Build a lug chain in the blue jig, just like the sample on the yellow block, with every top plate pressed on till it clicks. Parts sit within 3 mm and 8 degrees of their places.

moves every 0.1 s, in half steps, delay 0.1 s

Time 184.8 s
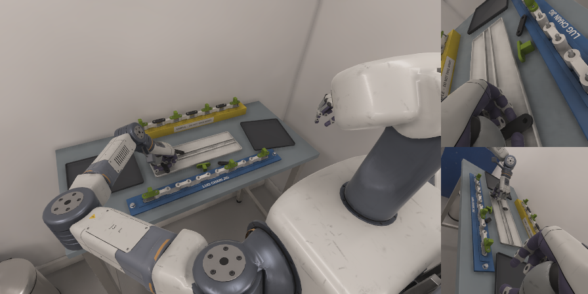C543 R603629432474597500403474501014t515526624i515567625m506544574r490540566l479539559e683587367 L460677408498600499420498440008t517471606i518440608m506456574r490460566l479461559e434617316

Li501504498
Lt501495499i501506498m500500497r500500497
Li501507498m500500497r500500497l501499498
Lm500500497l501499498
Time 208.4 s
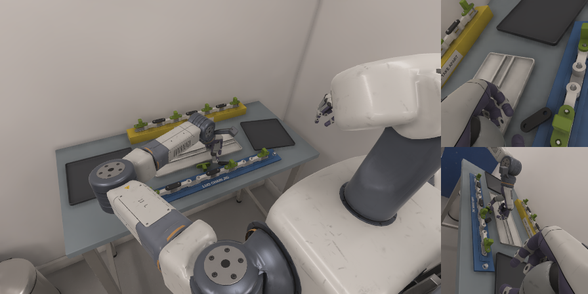C543 R603628432474597500403474501014t515526624i515567625m506544574r490540566l479539559e683587367 L509671419516597483477487404015t517474606i517432608m506456574r490460566l479461560e448615336

hold
L506504499
L516512500
L524520499503500500500
L524524499
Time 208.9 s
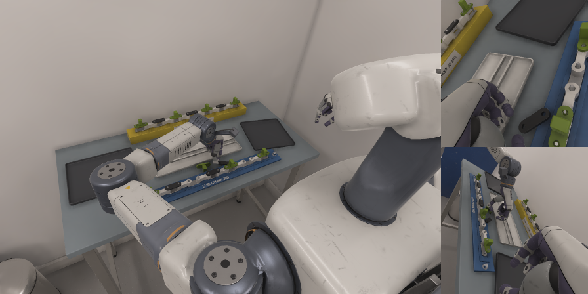C543 R603628432474597500403474501014t515526624i515567625m506544574r490540566l479539559e683587367 L511672419516597483477487404015t517474606i517432608m506456574r490460566l479461560e449617337

L518524500
L510524498
L505522497
L503516497
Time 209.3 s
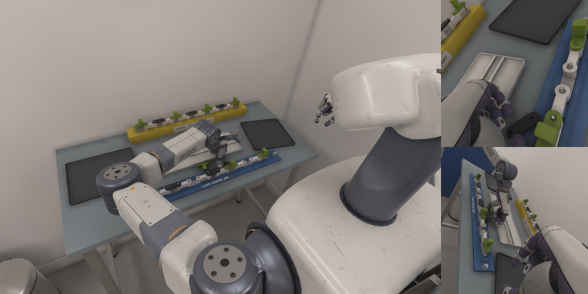C543 R603629432474597500403474501014t515526624i515567625m506544574r490540566l479539559e683587367 L515677419516597484477488403015t517474606i517432608m506456574r490460566l479461560e450620337

L501510498
hold
hold
Lt500495501i500505500
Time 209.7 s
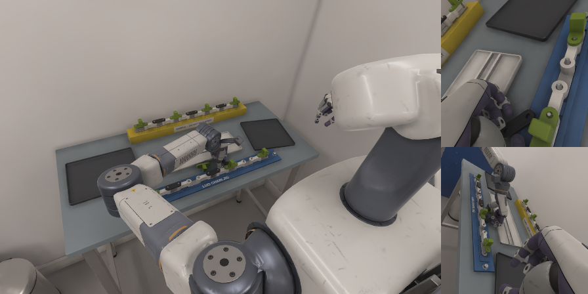C543 R603628432474597500403474501014t515526624i515567625m506544574r490540566l479539559e683587367 L515678418516597484477488403015t517474606i517432608m506456574r490460566l479461560e451620337

hold
Li500505500
Lt500498500i501505500
Li501505500
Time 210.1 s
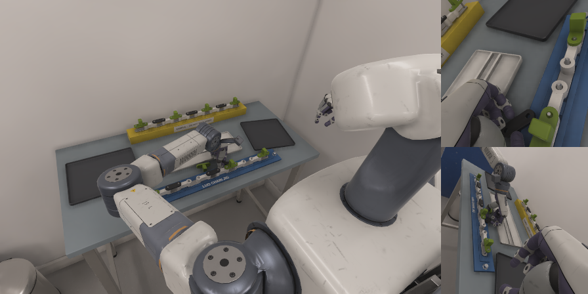C543 R603628432474597500403474501014t515526624i515567625m506544574r490540566l479539559e683587367 L515678418516597484477488403008t517470606i518437608m506456574r490460566l479461560e451620337

Lt500498500i501505500
Lt500497500
Lt501500500i500502499
Lt500498499i500504498m500500499r500500499l500500499
Lt501496498i501506496m500500497r500500497l501500497
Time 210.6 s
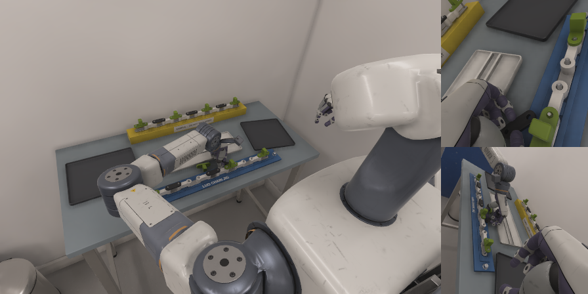C543 R603628432474597500403474501014t515526624i515567625m506544574r490540566l479539559e683587367 L515678418516597484477488403006t518469606i518440608m506456574r490460566l479461560e451620337

Lt500495498
Lm500500497r500500497l501499497
Lm500500497r500500497l501499497
Lm500500497
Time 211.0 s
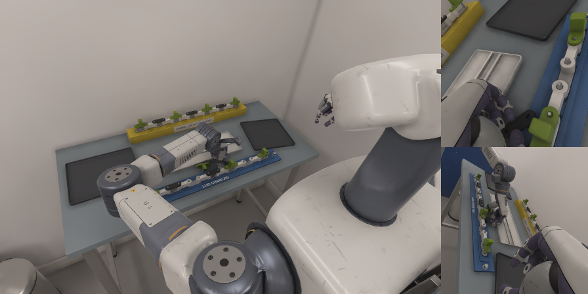C543 R603628432474597500403474501014t515526624i515567625m506544574r490540566l479539559e683587367 L515678418516597484477488403005t518468606i518440608m506456570r490460562l479460556e451620337

Lm500500497r500500497l500500498
hold
L500494500m501500497r500499497l500500498
L500480500
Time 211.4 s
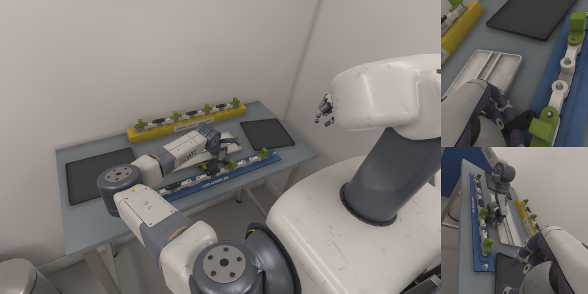C543 R603628432474597500403474501014t515526624i515567625m506544574r490540566l479539559e683587367 L515678418516597484477488403005t518468606i518440608m506456567r491460559l479460554e450620337

L502462501500494503500m500500497l500499498
L503450500502488504500m500499498r499499498e493468505
L508442499505478507500e495458509
L514436499507466511500e503458515
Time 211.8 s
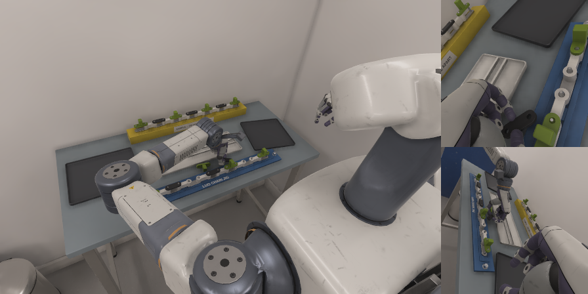C543 R603628432474597500403474501014t515526624i515567625m506544574r490540566l479539559e683587367 L515671418515598486483488402005t518468607i518440608m506456563r490459557l479459552e449614338

L534438497507456514500
L559446498507446516500r500498499l500499499
L579468499509444518500
L584492500509446518500
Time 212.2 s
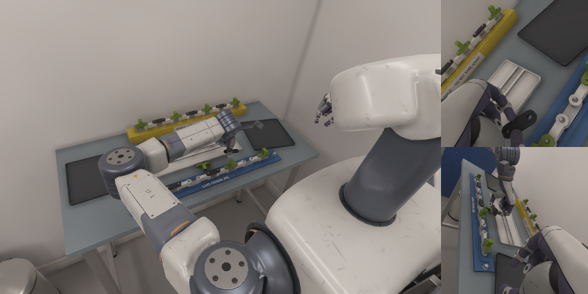C543 R603628432474597500403474501014t515526624i515567625m506544574r490540566l479539559e683587367 L523659418509599495517494402006t518468607i518440608m507455563r490457556l478458551e458608347

L574518499507454516500
L552536500507462514500
L530542499505474509500e556540518
L513538497e529542503
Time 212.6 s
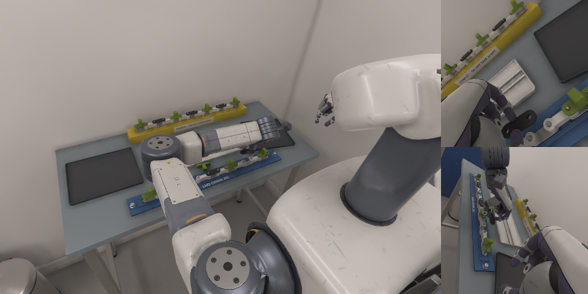C543 R604629432474597500403474501014t515526624i515567625m506544574r490540566l479539559e683587367 L536663418499600502546502411006t518468607i518440608m507455563r490457555l478458550e475612355

L504528498
L500514500500500500500
hold
hold
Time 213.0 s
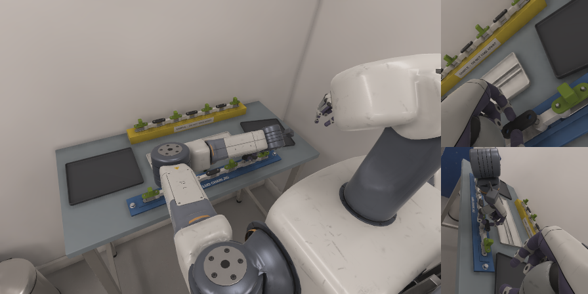C543 R603628432474597500403474501014t515526624i515567625m506544574r490540566l479539559e683587367 L537668418498600502549503413006t518468607i518440608m507455563r490457555l478458550e476616355

L501508498501502493500
L500514497500504487500
L497516497
L497512500
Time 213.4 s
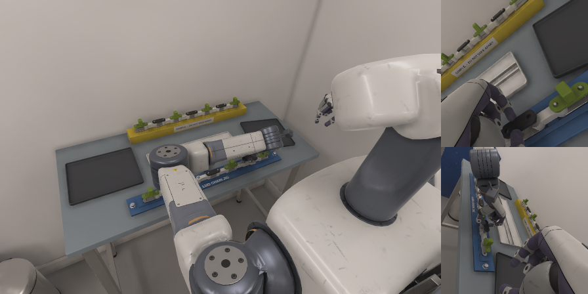C543 R603629432474597500403474501014t515526624i515567625m506544574r490540566l479539559e683587367 L537669418504600502547500412006t518468607i518440608m507455563r490457555l478458550e474618353

L502510501
L502510501
hold
hold
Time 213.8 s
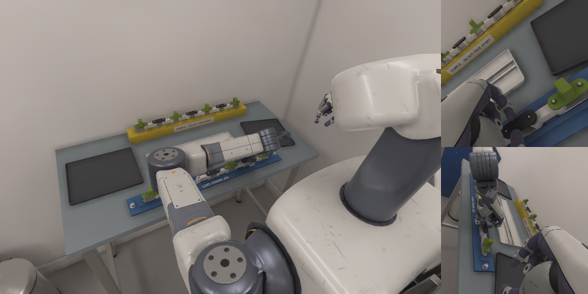C543 R603629432474597500403474501014t515526624i515567625m506544574r490540566l479539559e683587367 L537671418504600502547500412006t518468607i518440608m507455563r490457555l478458550e474619353

hold
Lt500498498i501503499
Lt499500500i500501500
Lt500502500i500498500
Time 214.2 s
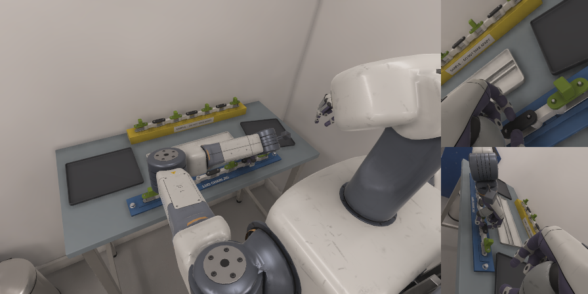C543 R603629432474597500403474501014t515526624i515567625m506544574r490540566l479539559e683587367 L537671418504600502547500412006t518468607i519440608m507455563r490457555l478458550e474619353

Lt500505500i499496500
Lt500504500
Lt500502500i499497500m500500501r500501501l500500501
Lm500501505r500502504l500502504
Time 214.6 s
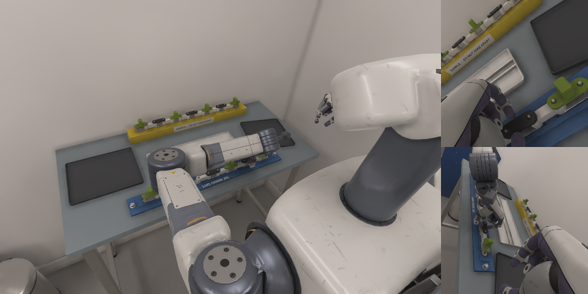C543 R603629432474597500403474501014t515526624i515567625m506544574r490540566l479539559e683587367 L537672418504600502547500412012t518473607i518436608m507455563r490457556l478458551e474619353

Lt500499500i500499500m500500506l501503504
L500498500m500500506r500502506l500501504
L500492500m500500506r500500504l500500502
L503490500499500502500r500500503l500500502
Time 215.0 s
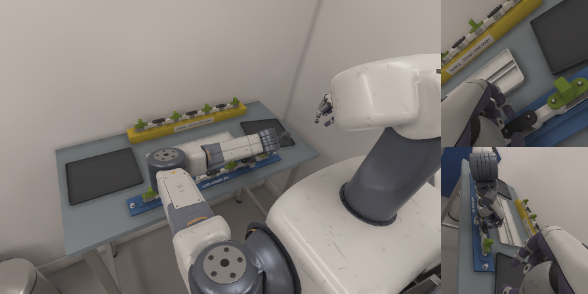C543 R603629432474597500403474501014t515526624i515567625m506544574r490540566l479539559e683587367 L537671418504600502547500412011t518472607i518435608m507456571r490459562l478460555e474619353

L507490501495498506500m500500503r500500502
L510494501495498506500r500500502l501500502
Lr500500502
Lr500500502l500500502
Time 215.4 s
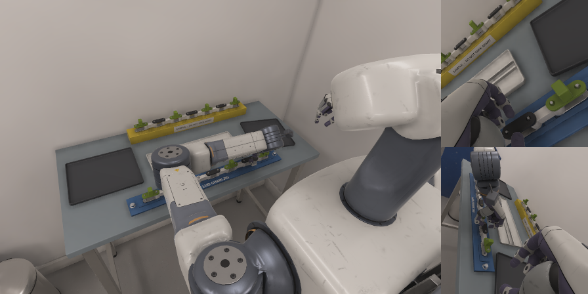C543 R603629432474597500403474501014t515526624i515567625m506544574r490540566l479539559e683587367 L538670418501600500548499412011t518472607i518435608m507456574r490459564l479460557e477618355

Ll500500502
Lr500501501
Lt500495500i501505500l501501501
hold
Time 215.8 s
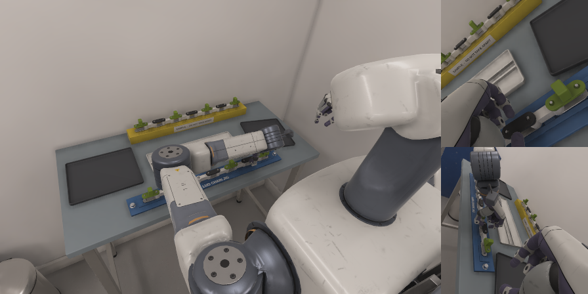C543 R603628432474597500403474501014t515526624i515567625m506544574r490540566l479539559e683587367 L538670418501600500548500412010t518471607i518435608m507456574r490460566l478461559e477618355

Li500505500
Lt500498500i500505500
Li500505500
Lt500498500i501505500
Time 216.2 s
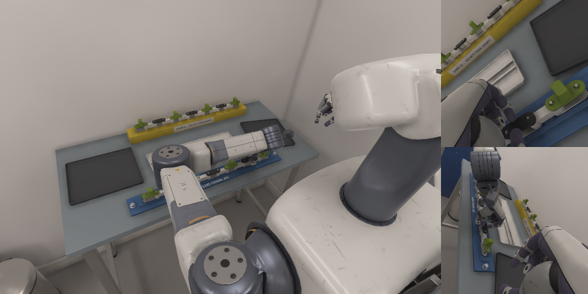C543 R603628432474597500403474501014t515526624i515567625m506544574r490540566l479539559e683587367 L538670418501600500548500412002t518466607i518442608m507456574r490460566l479461560e477618355

Lt500497500i501505500
Lt500497500i501505500
Lt500497500
Lt500497500
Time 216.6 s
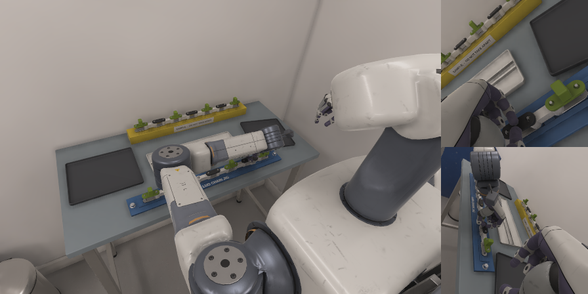C543 R603629432474597500403474501014t515526624i515567625m506544574r490540566l479539559e683587367 L538670418501600500548500412000t518463607i519448608m507456574r490460566l479461560e477618355

Lt500497500
Lt500495499
Lt500495499
L500502500t500498498i500503498
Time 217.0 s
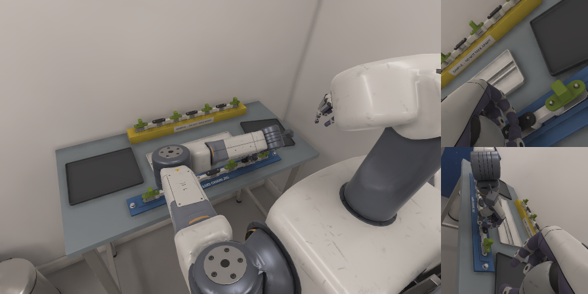C543 R603629432474597500403474501014t515526624i515567625m506544574r490540566l479539559e683587367 L538670418501600500548500412000t518460607i519448609m507456574r490460566l479461560e476618355

L500506500t500498498m500500498r500499498l500499498
L500510500m500500497r500500497l500500498
L500514500m500500497r500500497l500500497
L501518498m500500497r500500497l500500498
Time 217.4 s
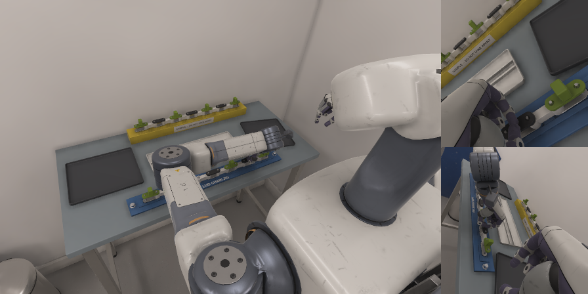C543 R603628432474597500403474501014t515526624i515567625m506544574r490540566l479539559e683587367 L538670418501600501548500412000t517460606i519449607m507456571r490460563l479461557e477618355

L501524498499500502500t501496498i501504499
L501530498t501494497i501506498m500500497r500500497l501499498
L501534498m500500497r500500497l501499498e507524495
Lm500500497l501499498
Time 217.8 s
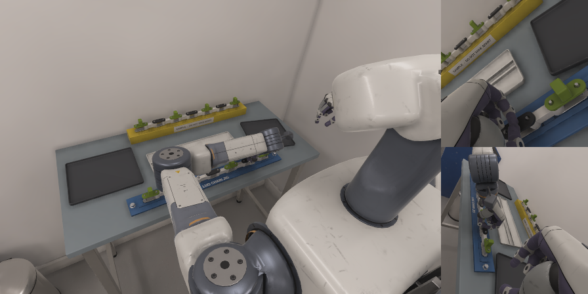C543 R603628431474597500403474501014t515526624i515567625m506544574r490540566l479539559e683587367 L538671418500600502548502412000t518460605i520450605m507456568r490460560l479460555e477620354

L501530498m500500497r500499497l500500498
L501520498494500501500m500500497l500500498e504518495
L501508498m500500497e504518495
L501498498m500499498r499499498l500499499e503506500
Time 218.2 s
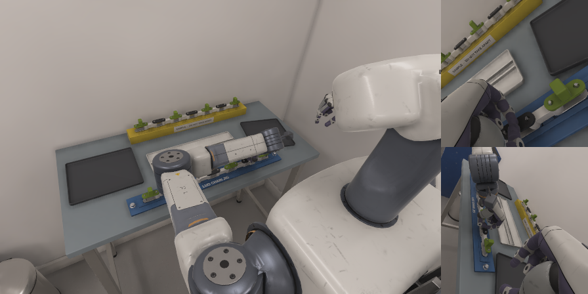C543 R603629432474597500403474501014t515526624i515567625m506544574r490540566l479539559e683587367 L538671418501600501548501412000t518460605i520450606m507456564r490459557l479460552e477622354

L501490498l500499499
L501490498r500499499
Lr500498499l500499499
L498498499
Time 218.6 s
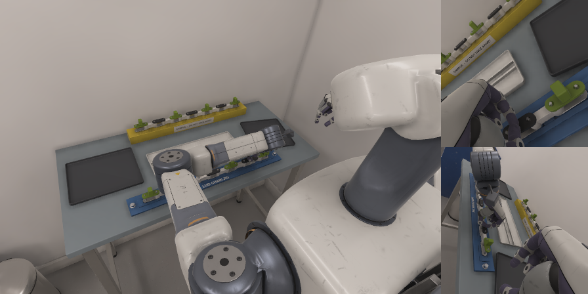C543 R603628432474597500403474501014t515526624i515567625m506544574r490540566l479539559e683587367 L538669418500600500548500412000t517461606i519450607m507455563r490458556l478459551e477621354

hold
hold
Lt501496498i501503498m500500499r500499499l500500499
L500498500t500499499i500500499r499500500l500500499
L500488500t500503500i499495500m500501502r500501502l500501501
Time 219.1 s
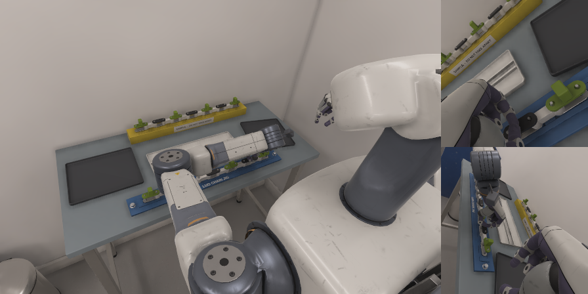C543 R603628432474597500403474501014t515526624i515567625m506544574r490540566l479539559e683587367 L538669418500600500548500412000t518461606i520450607m507455562r490456555l478458550e477621354

L496474499t500509501i499487501m499502507r500501503l501501503
L485460496t500513502i498483501m499500508r500502509l501502506
L474454491t499512501i498486501m499500509r500502505
L465458489t500507500m500500506r500501503
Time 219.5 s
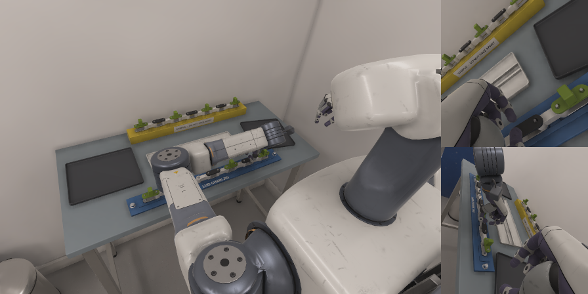C543 R603629432474597500403474501014t515526624i515567625m506544574r490540566l479539559e683587367 L536663417500600500548500412010t517471607i518436608m506456569r490459561l478460555e474618354

L463464488r500500502l500500502
L468474489r500500502
L475482492l500500502
L485492496r500500502
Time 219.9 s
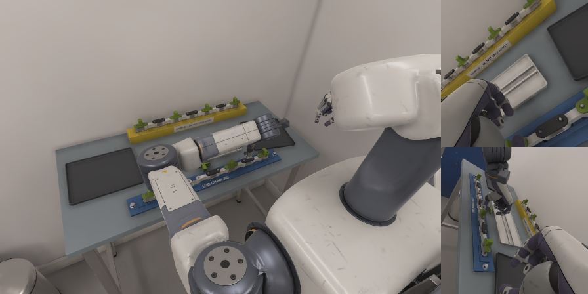C543 R603628432474597500403474501014t515526624i515567625m506544574r490540566l479539559e683587367 L529657415500600500548500412016t517475607i517431608m506456574r490459564l478460557e468616351

Ll500500502
Lr500501501l501500501
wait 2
Lt500500501i500499502
Lt500505508i498492510
Lt500518516i498478516
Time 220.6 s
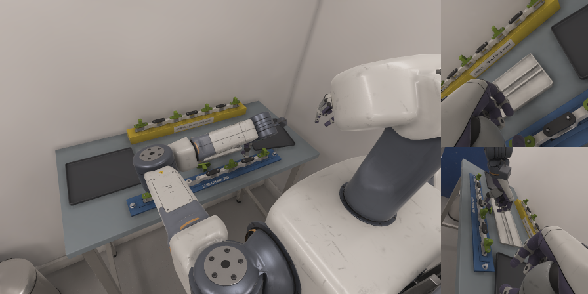C543 R603628432474597500403474501014t515526624i515567625m506544574r490540566l479539559e683587367 L528656415500600500548500412017t518475607i517430610m506456574r490460566l479460559e467615351

Lt500530516i498471513
Lt498531508i500476506
Lt499519501
Lt498509498i501494499
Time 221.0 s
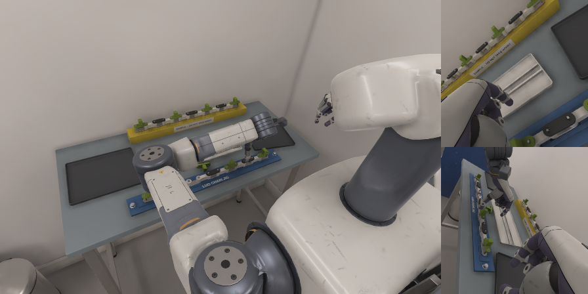C543 R603628432474597500403474501014t515526624i515567625m506544574r490540566l479539559e683587367 L528656415500600500548500412064t517507624i515399625m506456574r490460566l479460559e468615351

hold
hold
hold
L493502496502508504500t500483501i500511501
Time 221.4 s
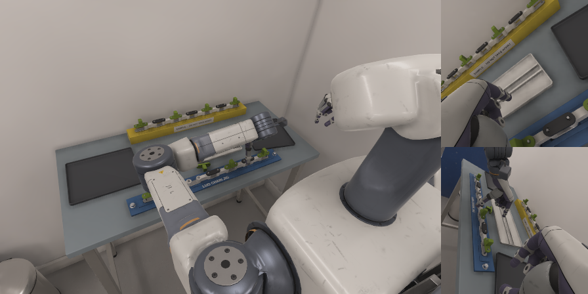C543 R603629432474597500403474501014t515526624i515567625m506544574r490540566l479539559e683587367 L528656415500600500548500412071t515512623i515395624m506456574r490460566l479460559e468615351

L484502492502518510500i500511502e475484489
L476504488504528514500t500485501i500513501
L472504487504536517500t500488500i500512500
L467508483506546521500t500486500i500511500
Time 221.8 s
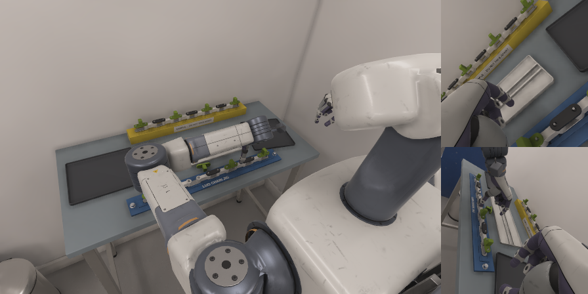C543 R603628432474597500403474501014t515526624i515567625m506544574r490540566l479539559e683587367 L523657413492600503531505405045t515494624i515410626m506456574r490460566l479460559e461613348

L463508482508552525500t500486500i500511500
L463508479508556528500t500489500i500512500
L464508480508558528500t500491500i500512500e447474458
L464508480510560529500t500493500i500512500e443468453
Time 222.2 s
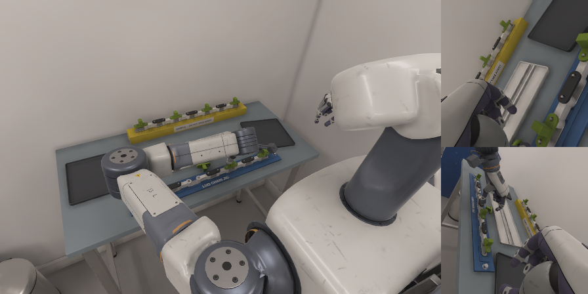C543 R603628432474597500403474501014t515526624i515567625m506544574r490540566l479539559e683587367 L515658409476596515491513401023t515479625i515425626m506456574r490460566l479460559e450609340

L464508480508558528500t500498499i500504499
L463510479508558528500t500498500i500504500
L463512479508558528500t500498499i500504499
L461516481508558528500t500494499i500508499m500500498r500499498l500500499
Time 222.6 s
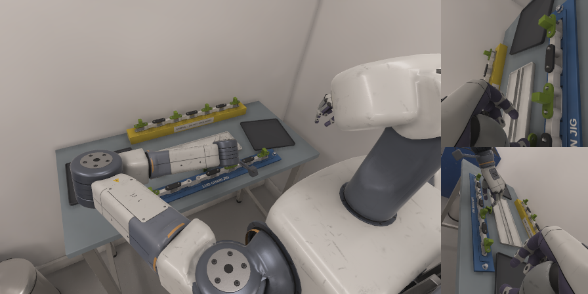C543 R603629432474597500403474501014t515526624i515567625m506544574r490540566l479539559e683587367 L508660406467588533449513415016t515475624i516432625m506456574r490460566l479460559e439603329

L461520481508556528500t500499500i500502500m500500501r500500501l500501500e461470447
L465520486508550525500t500496499i500504499m500500499r500500499
L471522488506544521500t500502501i500497501m500500501r500500501
L477524494504536517500l500500501
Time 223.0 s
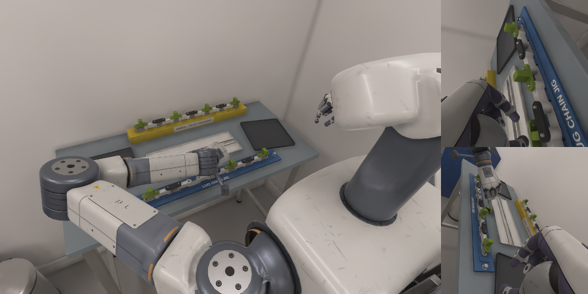C543 R603628432474597500403474501014t515526624i515567625m506544574r490540566l479539559e683587367 L500663403467580550420505440010t515471623i516436625m506457573r490460565l479461559e433598320

L483526496503528513500
L489526501501518508500i499499500
L495526503
L497516503
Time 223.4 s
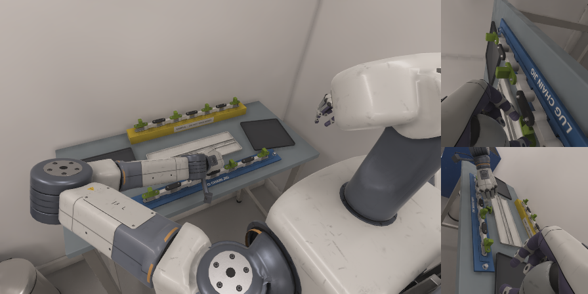C543 R603628432474597500403474501014t515526624i515567625m506544574r490540566l479539559e683587367 L498669404469577556412500452014t515474624i515433625m506457574r490460566l478461560e432598319

L499506502500500500500
L500500500
hold
hold
L504506511500500497500
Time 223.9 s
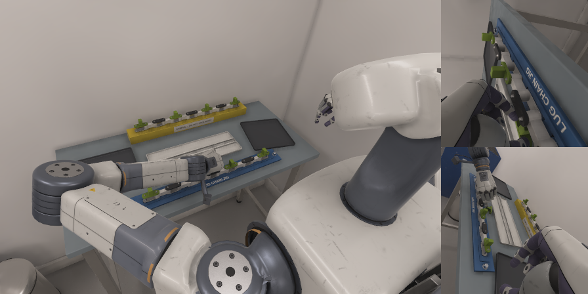C543 R603628432474597500403474501014t515526624i515567625m506544574r490540566l479539559e683587367 L498669404469577556412500452014t515474624i515433625m506457574r490460566l478461560e432599319

L505514519498500496500
L499522523497500497500
L495524519
L493522515
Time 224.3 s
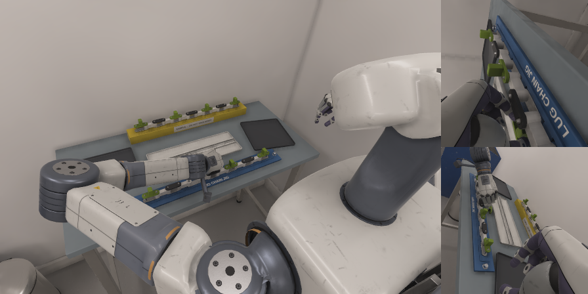C543 R603629432474597500403474501014t515526624i515567625m506544574r490540566l479539559e683587367 L498673408470578555412501452014t515474624i515433625m506457574r490460566l478461560e434600322

L494516510
L495508506
hold
L500502500
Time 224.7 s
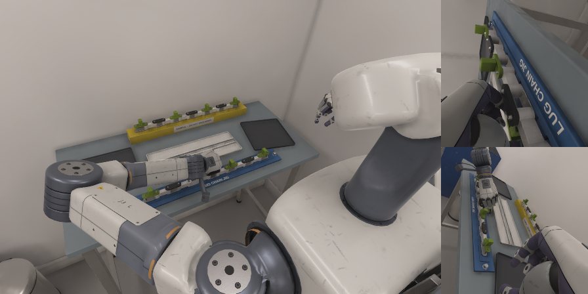C543 R603628432474597500403474501014t515526624i515567625m506544574r490540566l479539559e683587367 L497675409470578555412501452014t515474624i515433625m506457574r490460566l478461560e434602322

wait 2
Lt500495500i500505500
hold
Lt501494500i501505500
Lt501495500i501506500
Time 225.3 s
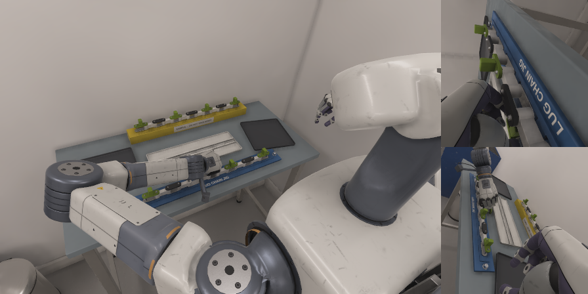C543 R603629432474597500403474501014t515526624i515567625m506544574r490540566l479539559e683587367 L497675409470578555412501452007t514469624i515437626m506457574r490460566l478461560e434602322

Lt501495500i501506500
Lt500495500i500506500
Lt500499500i500503499
Lt501489496i502513495m500500499r500500499l501500499
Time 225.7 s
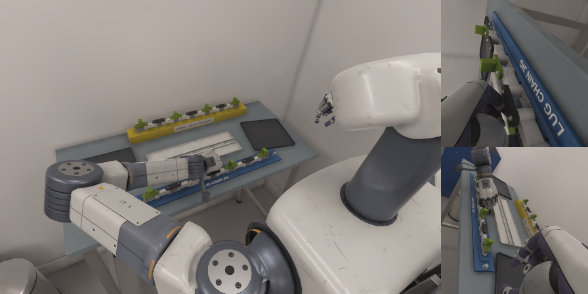C543 R603628432474597500403474501014t515526624i515567625m506544574r490540566l479539559e683587367 L497675409471578555412501452003t515466625i515440626m506457574r490460566l478461560e434602322

Lt502479491i504522490m500500497r500500497l501500497
Lt504472488i506528487
Li505527487m500500497r500500497l501500497
Lm500500497r500500497l501500497
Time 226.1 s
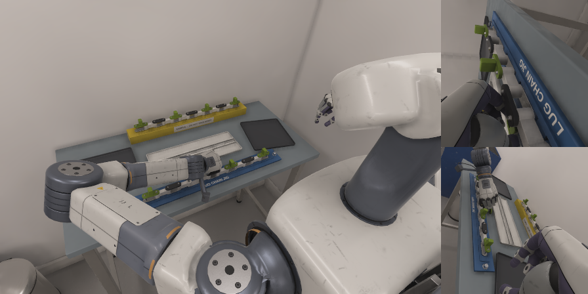C543 R603629432474597500403474501014t515526624i515567625m506544574r490540566l479539559e683587367 L497675409471578555412501452001t515465624i516442625m506456571r490460563l479461557e434602322

Lm500500497
Lm500500497r500500497l500500498
Lm500500497r500500497l500500498
L500500500
L498488499m500500497r500499498l500499498
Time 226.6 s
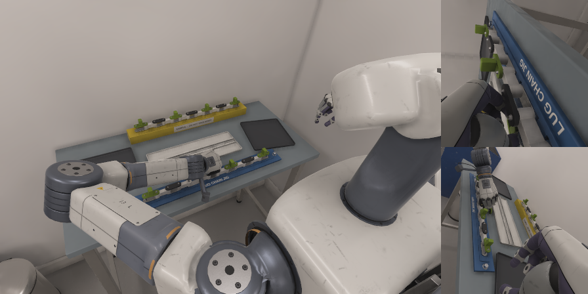C543 R603629432474597500403474501014t515526624i515567625m506544574r490540566l479539559e683587367 L497675409470578555412501452001t515465624i517442625m506456567r490460559l479461554e434602322

L498476499
L497470497494500498500t503481493i503520492m500500497r500499498
L497472495487500494500t502488496i501512496m500499498l500499499
L497474495478498489500m500499498r499499499e517406520
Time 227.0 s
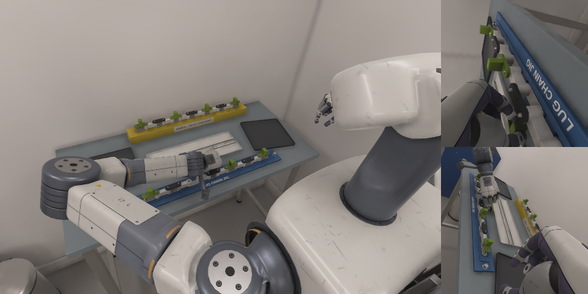C543 R603628432474597500403474501014t515526624i515567625m506544574r490540566l479539559e683587367 L497671408471580553412500452001t515465624i520442626m507456564r490459557l479460552e434594322

L497478495470498486500t503486495i499516494l500499499e537384534
L497484495472498487500t503487496i501515495r499498499l500499499e549382535
L493486499479496490500t503484494i503518493e553400534
L489490501484494494500t502486495i502516494e527452515
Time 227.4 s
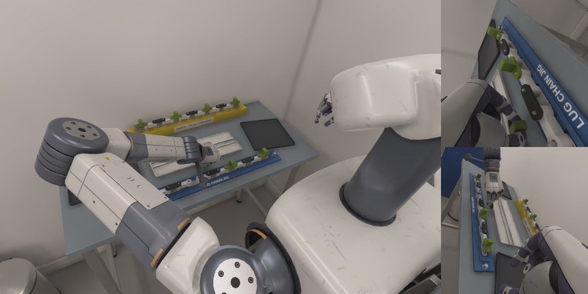C543 R603628432474597500403474501014t515526624i515567625m506544574r490540566l479539559e683587367 L496668407478590537413499451002t516465624i516441626m507455562r490458556l478458551e443573329

L493490499484496494500t501488496i502513495e495504496
L494494495481498492500i501513495e482530490
L497494495479500490500e482532490
L494490495468498486500
